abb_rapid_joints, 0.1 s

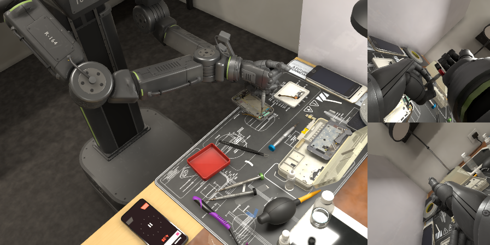R joints 50 2 -87 74 134 45 12, 569 197 162, 40 92 -1, 92 -40 -2, 0, tips 45 84 65, 19 39 47, 4 37 44, -10 35 39, -24 37 53. L joints -8 -6 -1 97 115 -1 -31, 548 140 86, 79 -61 0, -61 -79 1, 0, tips 15 -29 90, 16 -45 92, 5 -37 53, -9 -35 47, -18 -35 43. Torso joints 706. Base. Camera 937 -415 763, -53 39 -75, 69 72 -11
T_ROB_R: MoveAbsJ [50.2,2.2,-86.6,74.3,133.7,45.1,11.7], vmax, fine, tool0;
T_ROB_R: g_MoveTo 0.0;
T_ROB_R: Set_thumb [45.4,84.3,65.4];
T_ROB_R: Set_index [19.5,39.1,47.4];
T_ROB_R: Set_middle [3.8,37.5,44.2];
T_ROB_R: Set_ring [-10.0,35.3,38.9];
T_ROB_R: Set_little [-23.9,37.4,53.0];
T_ROB_L: MoveAbsJ [-7.8,-6.3,-1.0,97.1,114.5,-0.8,-30.8], vmax, fine, tool0;
T_ROB_L: g_MoveTo 0.0;
T_ROB_L: Set_thumb [15.2,-29.2,90.0];
T_ROB_L: Set_index [15.7,-45.0,92.1];
T_ROB_L: Set_middle [5.4,-37.4,53.1];
T_ROB_L: Set_ring [-8.8,-35.2,47.3];
T_ROB_L: Set_little [-18.3,-34.8,42.7];
Set_torso [705.8];
Set_base [0.0,0.0,0.0];

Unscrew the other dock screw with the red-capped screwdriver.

T_ROB_R: MoveAbsJ [50.1,2.1,-86.6,74.2,133.5,45.1,12.0], vmax, fine, tool0;
T_ROB_R: Set_thumb [45.4,84.0,65.8];
T_ROB_R: Set_index [19.6,40.6,46.4];
T_ROB_R: Set_middle [3.9,39.2,43.3];
T_ROB_R: Set_ring [-10.1,36.5,38.1];
T_ROB_R: Set_little [-24.3,38.3,52.3];
T_ROB_L: MoveAbsJ [-7.7,-6.5,-1.0,97.0,114.5,-0.9,-30.9], vmax, fine, tool0;
T_ROB_L: Set_thumb [14.2,-34.2,88.0];
T_ROB_L: Set_index [17.5,-38.4,88.4];
T_ROB_L: Set_ring [-9.0,-35.4,47.2];
T_ROB_L: Set_little [-17.9,-34.9,42.6];
Set_base [0.1,0.0,0.0];
